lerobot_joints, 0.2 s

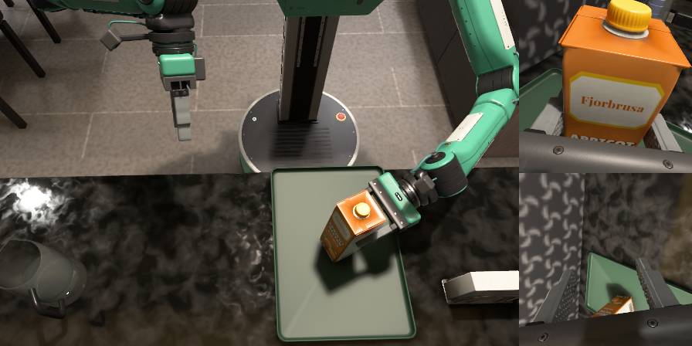R joints 93 66 -70 121 -108 87 127, 587 -325 355, 61 -1 -79, -76 -29 -58, 65. L joints 49 28 -52 89 -92 36 -37, 704 -8 156, 39 -87 -30, -91 -41 0, 68. Torso joints 665. Camera 943 -196 867, -46 0 -89, 2 100 -1
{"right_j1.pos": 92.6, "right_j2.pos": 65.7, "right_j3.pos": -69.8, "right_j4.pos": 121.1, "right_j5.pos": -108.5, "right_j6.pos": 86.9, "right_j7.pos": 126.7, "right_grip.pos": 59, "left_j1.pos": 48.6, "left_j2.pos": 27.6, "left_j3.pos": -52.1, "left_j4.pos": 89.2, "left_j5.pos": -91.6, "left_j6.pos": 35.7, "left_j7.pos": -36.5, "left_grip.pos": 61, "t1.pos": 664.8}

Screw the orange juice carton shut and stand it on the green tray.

{"right_j1.pos": 92.6, "right_j2.pos": 65.8, "right_j3.pos": -69.8, "right_j4.pos": 121.2, "right_j5.pos": -108.5, "right_j6.pos": 86.8, "right_j7.pos": 126.7, "right_grip.pos": 59, "left_j1.pos": 47.9, "left_j2.pos": 27.3, "left_j3.pos": -52.0, "left_j4.pos": 88.7, "left_j5.pos": -91.1, "left_j6.pos": 35.3, "left_j7.pos": -37.7, "left_grip.pos": 57, "t1.pos": 665.1}
